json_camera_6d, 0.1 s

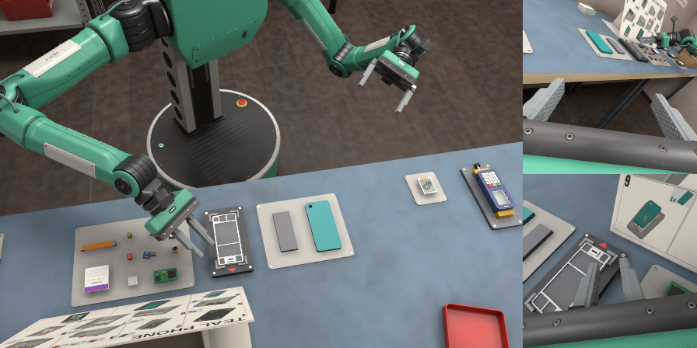R -126 157 955, 65 74 20, -60 65 -46, 25. L 313 -204 1168, -53 79 -32, -82 -57 -4, 110. Base. Camera 1755, 2 -57 -82
{"right": {"position": [-0.126, 0.157, 0.955], "rotation": [0.469, -0.182, -0.864, -0.601, 0.652, -0.463], "gripper": 0.025}, "left": {"position": [0.313, -0.204, 1.168], "rotation": [0.211, -0.247, -0.946, -0.824, -0.566, -0.036], "gripper": 0.110}, "base": [0.000, 0.000, 0.000]}

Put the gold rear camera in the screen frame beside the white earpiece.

{"right": {"position": [-0.140, 0.155, 0.957], "rotation": [0.513, -0.250, -0.821, -0.460, 0.727, -0.509], "gripper": 0.025}, "left": {"position": [0.313, -0.204, 1.168], "rotation": [0.211, -0.248, -0.946, -0.824, -0.566, -0.035], "gripper": 0.110}, "base": [0.000, 0.000, 0.000]}
